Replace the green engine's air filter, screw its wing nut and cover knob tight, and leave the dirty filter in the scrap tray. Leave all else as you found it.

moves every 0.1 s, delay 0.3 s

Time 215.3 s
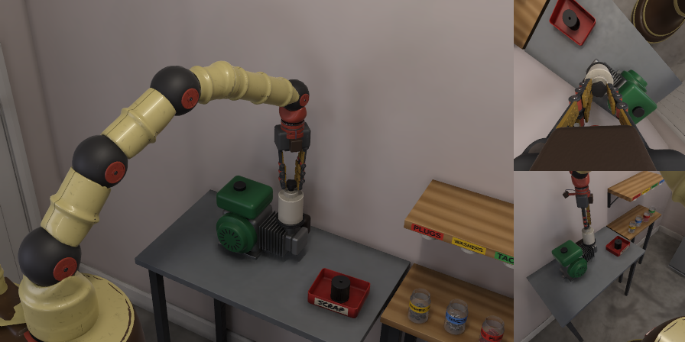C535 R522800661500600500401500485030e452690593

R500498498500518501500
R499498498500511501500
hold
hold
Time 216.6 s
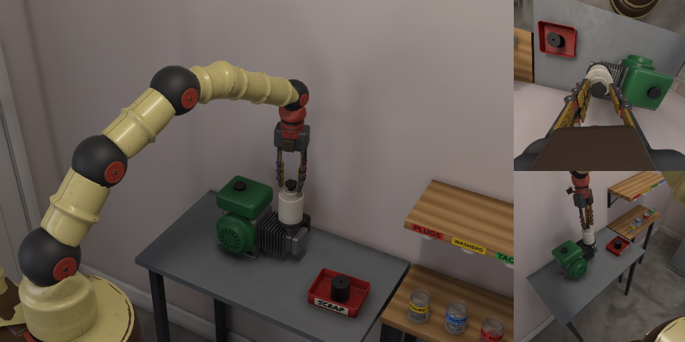C535 R522800661500600500404500526045e451690593

R499485498501502500540
R499473498501501500540
R498464496500500500540
R493458492500500500534
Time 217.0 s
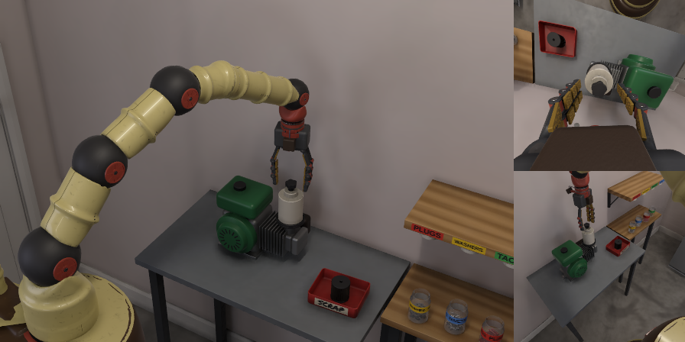C535 R522799661500600500404500527081e451690593

R487460486
R480465479
R474473473
R471482471
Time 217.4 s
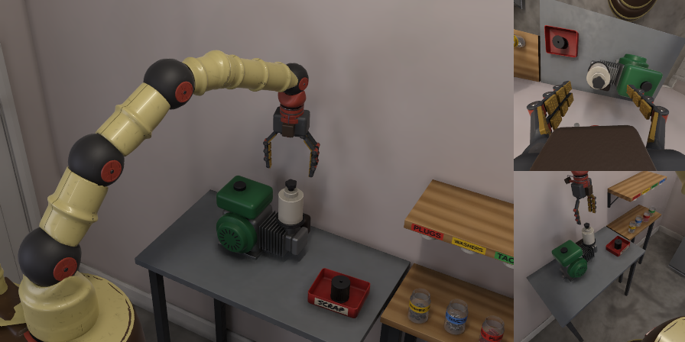C535 R521785660500600500404500528116e448683590

R473488472
R480493478
R487496486
R494499493
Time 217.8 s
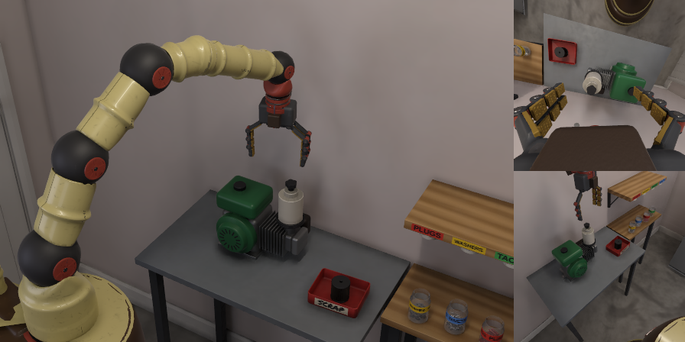C535 R511774650501600501404500528132e438669580

hold
hold
hold
hold
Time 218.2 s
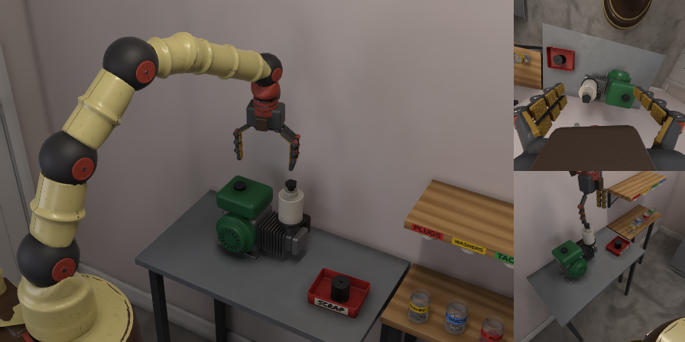C535 R504772644500600501404500528132e433665575

hold
hold
hold
hold
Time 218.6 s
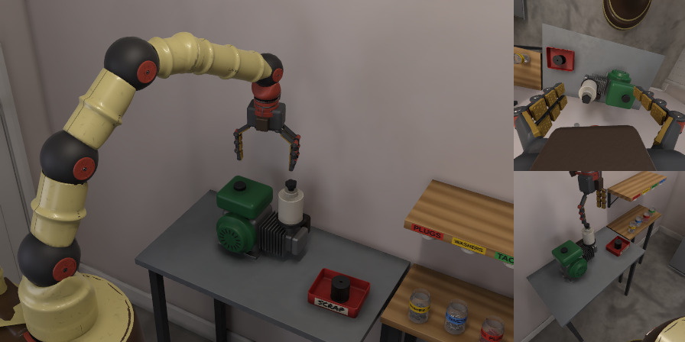C535 R504772644500600500404500528132e433665575

hold
hold
hold
hold
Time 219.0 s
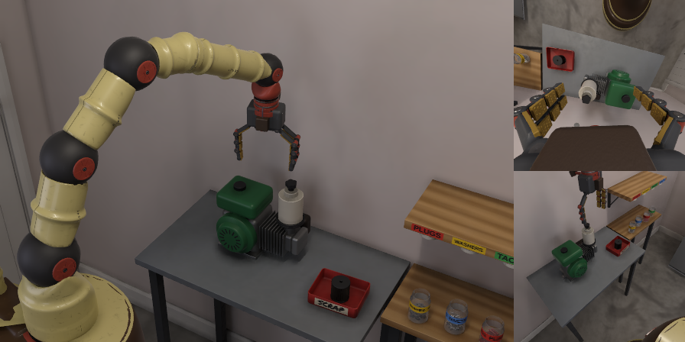C535 R504772644500600500404500528132e433665575

hold
hold
hold
hold
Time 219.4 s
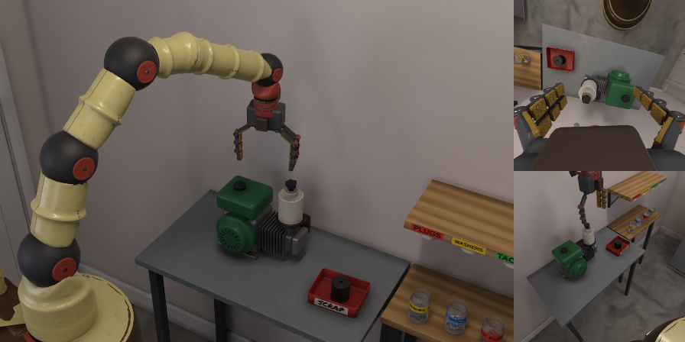C535 R504772644500600500404500528132e433665575

done
